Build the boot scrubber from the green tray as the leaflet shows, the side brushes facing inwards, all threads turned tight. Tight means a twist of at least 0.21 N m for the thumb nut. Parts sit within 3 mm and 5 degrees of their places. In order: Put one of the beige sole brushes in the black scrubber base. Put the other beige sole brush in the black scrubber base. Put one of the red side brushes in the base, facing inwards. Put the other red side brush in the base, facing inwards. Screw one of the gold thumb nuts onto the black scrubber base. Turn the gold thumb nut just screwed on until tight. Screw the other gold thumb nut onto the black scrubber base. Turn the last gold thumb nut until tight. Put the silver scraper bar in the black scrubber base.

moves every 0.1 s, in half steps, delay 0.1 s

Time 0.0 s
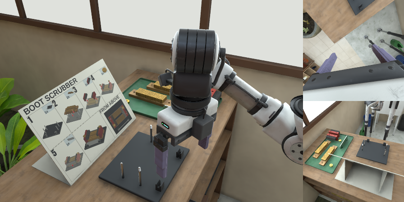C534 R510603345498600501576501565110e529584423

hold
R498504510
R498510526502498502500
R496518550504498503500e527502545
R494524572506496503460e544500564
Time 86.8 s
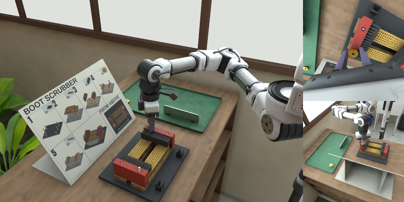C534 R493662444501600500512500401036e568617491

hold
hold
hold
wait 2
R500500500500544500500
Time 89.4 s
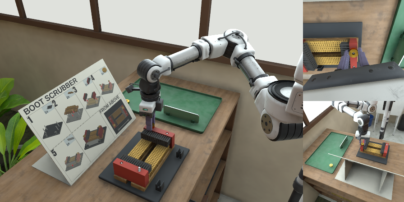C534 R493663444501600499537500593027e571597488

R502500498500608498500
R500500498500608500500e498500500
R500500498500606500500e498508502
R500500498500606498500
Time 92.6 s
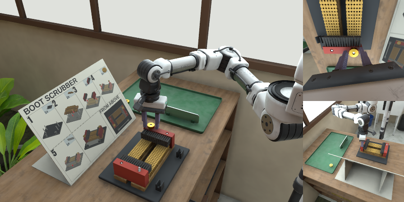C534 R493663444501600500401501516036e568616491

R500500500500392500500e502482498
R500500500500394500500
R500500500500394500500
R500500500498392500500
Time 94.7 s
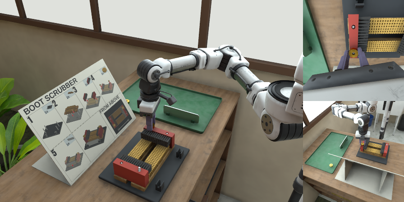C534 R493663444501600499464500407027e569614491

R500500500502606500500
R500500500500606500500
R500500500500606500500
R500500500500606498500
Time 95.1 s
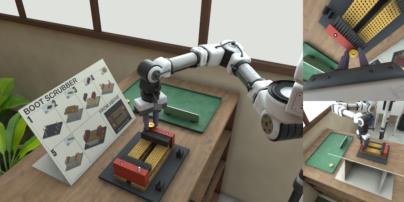C534 R493663444501600499409500459027e570609491

R500500500500606498500
R500500500500606500500
R500500500500606500500
R500500500500606498500
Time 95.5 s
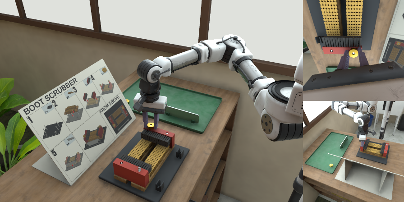C534 R493663444501600499406501534027e571603490

R500500500500606498500
R502500500500606498500e501486496
R502500500500606500500e500500500
R502500500500606500500
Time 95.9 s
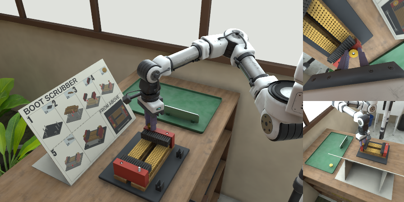C534 R493663444501600499457501590027e571598488

R502500500500606498500e498506502
R502500498500606498500e498508502
R502500498500606498500e498502500
R502500498500608500500e500508502
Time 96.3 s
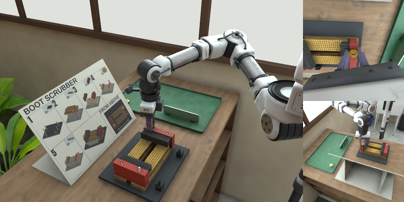C534 R493663444501600499532500595027e571598488

R500500500500600500500
R498500500500564500500
hold
hold
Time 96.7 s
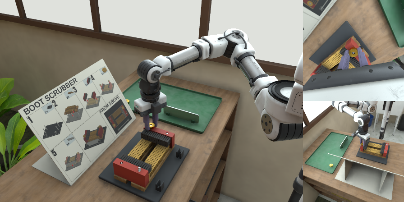C534 R493663444501600500583499556025e571597488

R500500502500502500500
R500500502500506500500
R500500500500532500500
R500500500500562500500e500504502
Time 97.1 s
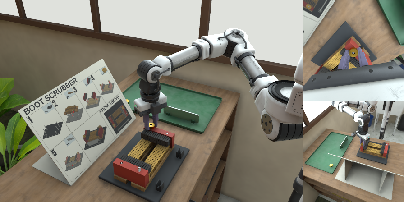C534 R493663444501600499585499552025e571597488

R500500500500576500500e497518506
R500500502500580500500
R500500500500580500500
R500500500500576500500
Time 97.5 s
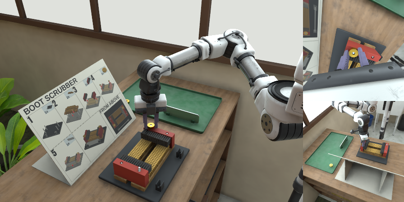C534 R493663444501600499600499502027e571598488

R500500500500548500500
R500500500500520500500
hold
hold
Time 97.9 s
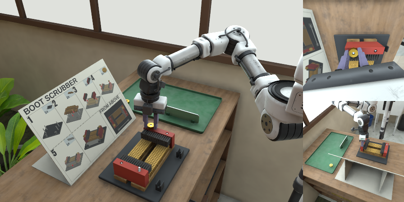C534 R493663444501600499596499473026e572594487

R500500500500498500512
hold
hold
hold
R500496500e498508502
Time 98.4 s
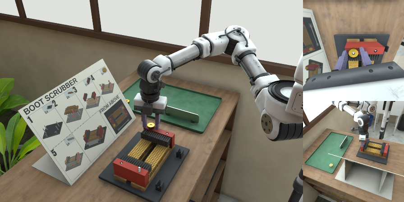C534 R493663444501600499596499473038e572594487

R502482500e501516506
R507466505e507522509
R514452523500490498500e519508507
R519446542500480498505e534496506
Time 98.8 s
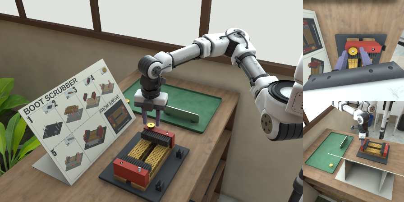C534 R494658445501600499597499474038e572597488

R515454565500470500500e539502509
R504470584500464500500
R488488591500462500500
R478500592502462500500
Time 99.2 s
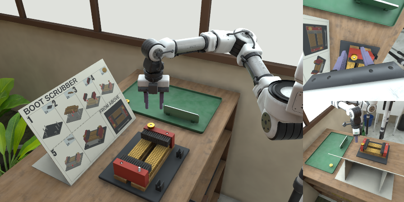C534 R496650459501600499600499497043e579598490

R470506590502462500500
R465510587502462500500
R459516584502462500500
R456520582502462500500
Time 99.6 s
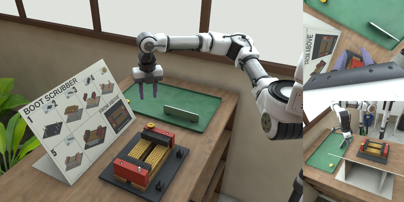C534 R489651478501600500597499525043e578603491

R452522581502462502500
R450526579502460502500
R451532575502460500500
R449538570502462500500
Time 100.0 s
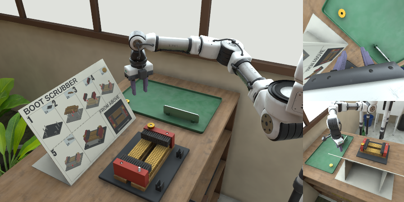C534 R480656495501600500586500551043e570608491

R450546567502462502500
R451552561502462502500
R459560550502464502500
R470562535502468500500
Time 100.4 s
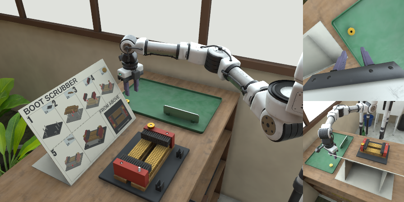C534 R470666509500600499569500573043e558614488

R482552519502476500500
R490536509502484502500
R495518503
R498506500
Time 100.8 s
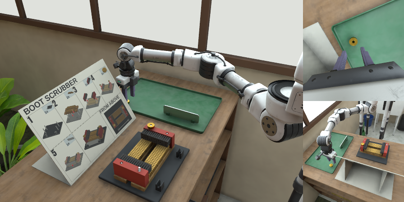C534 R467676512500600500556500583043e553619486

hold
R500500500
R500502502
R494506509500498500500
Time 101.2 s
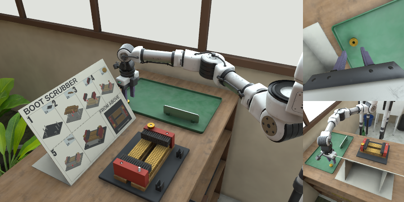C534 R466676512500600500556500583043e553620486

R491512517500496498500
R487524516500496498500
R486534512
R488534510
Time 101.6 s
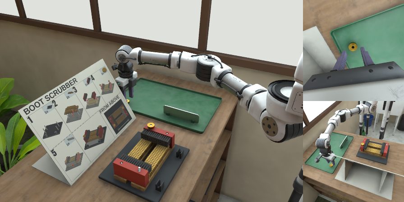C534 R464680515501600500555500584043e549621484

R491524507
R495512503
hold
hold
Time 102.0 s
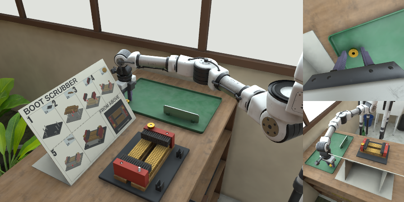C534 R463684516501600500555500584043e546624483

R500500500500500500460
R500500500500500500460
R500500500500500500460
R500500500500500500465
hold
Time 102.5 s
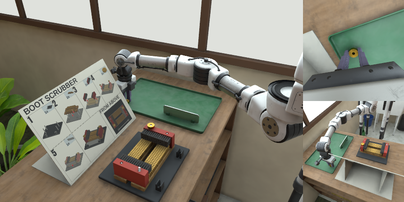C534 R463684516501600500555500584026e546624483

hold
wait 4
R500484500
R500462500
R500434498
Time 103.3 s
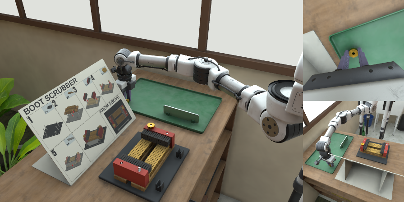C534 R463682517501600500555500584026e546623483

R501412496
R510402488
R522406475
R540422454
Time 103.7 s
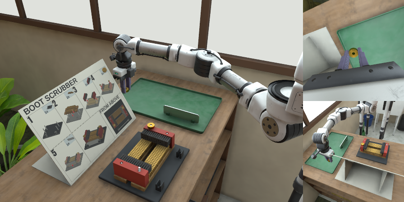C534 R464664515500600501555499584026e547615483

R556442434498498500500
R564458424498492500500e582482530
R565466418498484500500e575490525
R563470413498474500500
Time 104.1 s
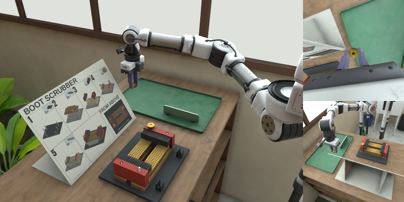C534 R476652501500600501551500586026e562608488

R562472411498466498500
R560476411498462498500
R556480408498462498500
R555482406498462500500
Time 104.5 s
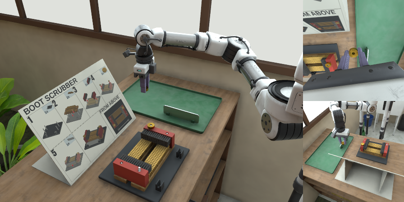C534 R488646483500600501529499596026e575605491

R551482403498460500500e537468496
R547484401498460498500e528462493
R544488398498462498500e515476494
R540490397498462500500
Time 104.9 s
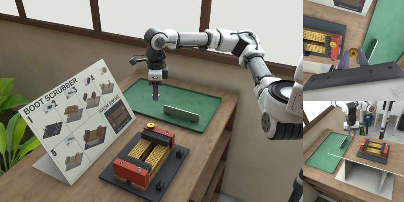C534 R499643462500600501501499600026e583600491

R534492396498462500500
R528494393498460498500
R521496390498460498500
R509500388498460500500
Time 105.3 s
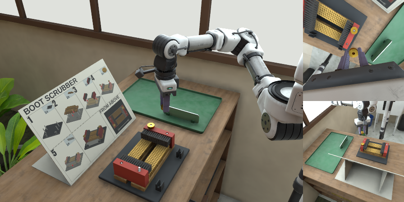C534 R506641440501600501473500596026e581598490

R499504388498462500500
R488512392498462500500
R475518394498462500500
R460524402498462500500
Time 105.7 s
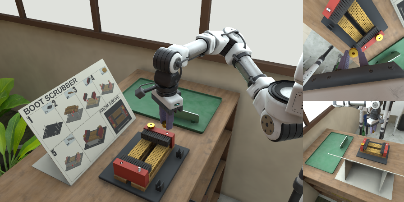C534 R505643418501600500448500585026e566595486

R448530412498464500500
R441538431498472500500
R442544449498480502500
R458540471500490502500
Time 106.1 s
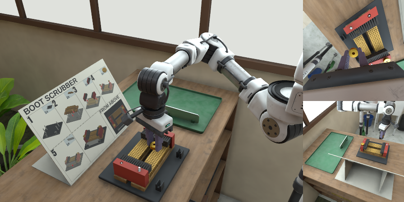C534 R495650401502600500429502571026e546597476

R476532486
R489518496
hold
hold
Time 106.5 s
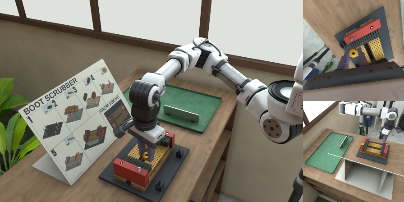C534 R490655398501600500427501569026e539600473

hold
R491502492
R481506482e476512486
R474508475e469510479
R476508476500500502500
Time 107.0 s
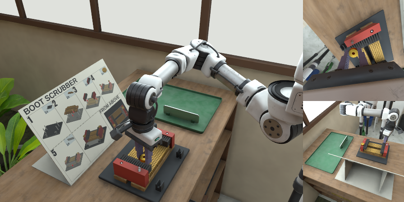C534 R487656395501600500427501569026e537601471

R483510483
R491514492
R496514497
R498512500
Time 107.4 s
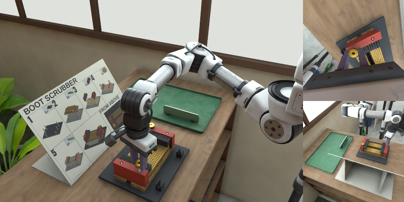C534 R484659392501600500427501569026e533602468

R500512500
R500510500
R500506500
hold
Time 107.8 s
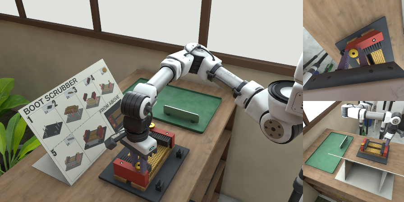C534 R484661392501600500427501569026e532603468

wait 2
R500504500
R500506500500506500500
R500506500500540500500
R500504500500580500500
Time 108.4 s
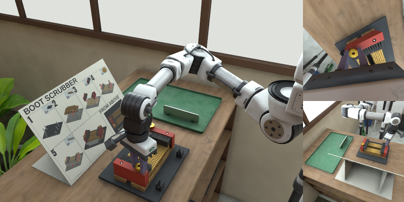C534 R484662392501600500428501570026e532603469

R500502500500600500500
R500502500500602500500
R500502500500602500500e505480495
R500502500500602500500e498508502
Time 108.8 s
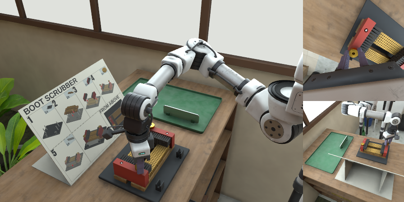C534 R484662392500600500484500599026e534598468

R500502500498602500500
R500502500498602500500e502494498
R500502500500602500500e496508499
R500502500500602498500
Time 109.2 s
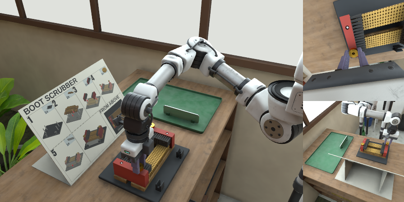C534 R484662392500600500556500583025e534597467

R500502500498602500500
R500502500500602500500e500502500
R500502500500602500500e496512501
R500502500498596500511
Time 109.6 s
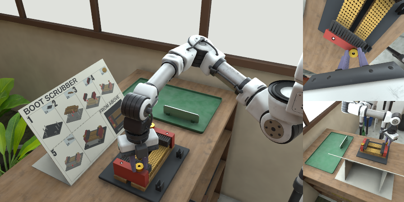C534 R484662392500600500597500523025e534597467

R500502500500562500500
hold
hold
hold
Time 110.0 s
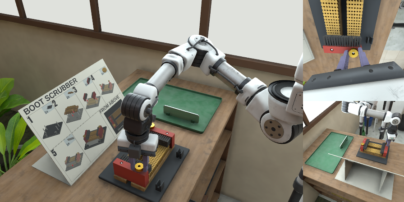C534 R484662392500600500597500477036e534595467

hold
R498500500500494500500
R498500500500456500500
R500500500500416500500
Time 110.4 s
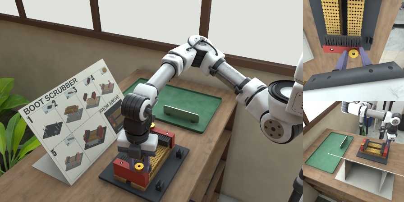C534 R484662392500600500598500483036e534596467

R502500500500396500500
R500500500500394500500
R500500500500394500500e491536505
R500500500500392500500
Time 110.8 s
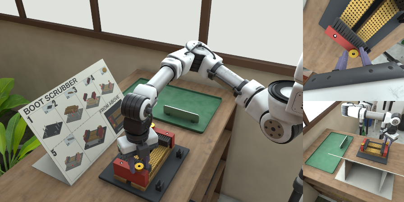C534 R484662392500600500584500554036e533601468

R500500500500392500500
R500500500500394500500
R500500500500394500500
R500500500500392502500
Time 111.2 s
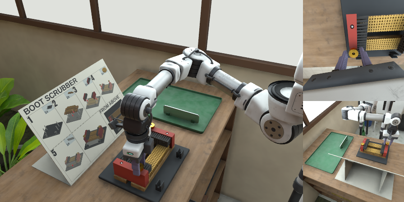C534 R484662392501600500522500598036e531607469

R500500500500392502500
R500500500502392500500
R500500500502392500500e494526501
R500500500500394500500
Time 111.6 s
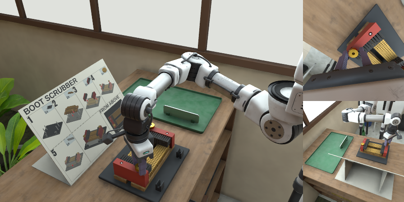C534 R484662392501600500446500584036e530612469

R500500500500394500500
R500500500500392500500
R500500500500392500500
R500500500500392500500e502490500
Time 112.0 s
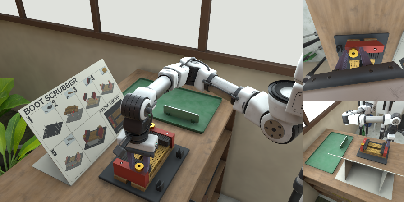C534 R484662392501600500402501521036e529616469

R500500500500394500500
R500498500500394500500
R500500500500392500500
R500500500500392500500e502492500
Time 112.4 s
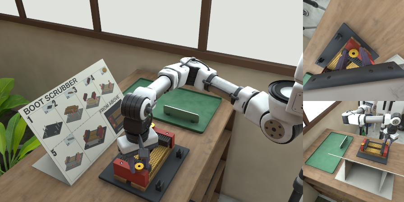C534 R484662392501600500416501446036e529616469

R500500500500392500500e506480503
R500498500500392500500
R500500500500394500500
R500500500500394500500
